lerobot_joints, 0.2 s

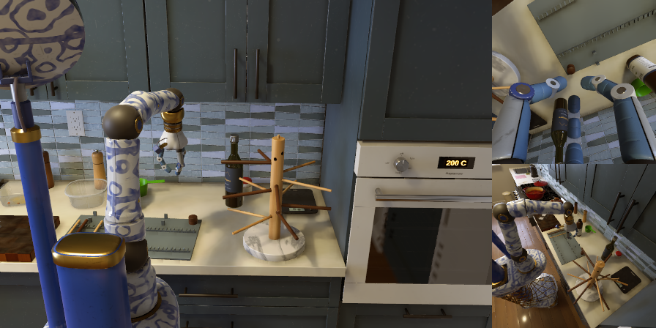R joints -17 4 -27 96 5 73 -48, 473 -44 279, 13 4 -99, 79 60 13, 23, tips 0 -20 146, 17 10 147, -17 10 147. Torso joints 575. Base. Camera -969 -372 906, 92 5 -38, 6 -100 1
{"j1.pos": -17.2, "j2.pos": 4.2, "j3.pos": -26.8, "j4.pos": 96.2, "j5.pos": 5.4, "j6.pos": 72.9, "j7.pos": -47.6, "grip.pos": 16, "thumb_x.pos": 0.0, "thumb_y.pos": -19.6, "thumb_z.pos": 146.3, "index_x.pos": 16.6, "index_y.pos": 9.6, "index_z.pos": 146.8, "middle_x.pos": -17.2, "middle_y.pos": 10.0, "middle_z.pos": 146.7, "t1.pos": 574.7, "forward.pos": 0.0, "left.pos": 0.0, "turn_left.pos": 0.0}

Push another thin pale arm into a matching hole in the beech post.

{"j1.pos": -21.0, "j2.pos": 4.5, "j3.pos": -22.2, "j4.pos": 100.8, "j5.pos": 4.7, "j6.pos": 69.4, "j7.pos": -52.3, "grip.pos": 16, "thumb_x.pos": 0.0, "thumb_y.pos": -19.7, "thumb_z.pos": 146.3, "index_x.pos": 16.3, "index_y.pos": 8.9, "index_z.pos": 146.2, "middle_x.pos": -16.9, "middle_y.pos": 9.9, "middle_z.pos": 146.5, "t1.pos": 574.7, "forward.pos": 0.0, "left.pos": 0.0, "turn_left.pos": 0.0}
